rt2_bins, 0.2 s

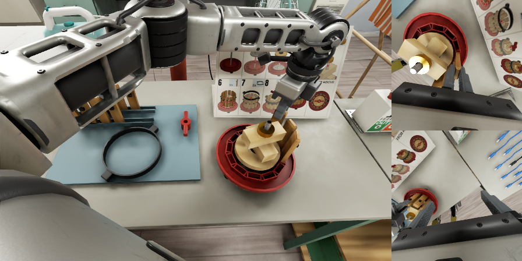R 561 -273 301, 0 0 -100, 0 -100 0, 110. L 521 -19 160, 0 0 -100, 95 -31 0, 11. Base. Head 26 52. Camera 108 33 525, 56 27 -78, 43 -90 0

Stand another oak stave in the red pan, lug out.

0 128 128 128 128 128 128 0 128 128 124 128 128 128 255 128 128 128 128 128
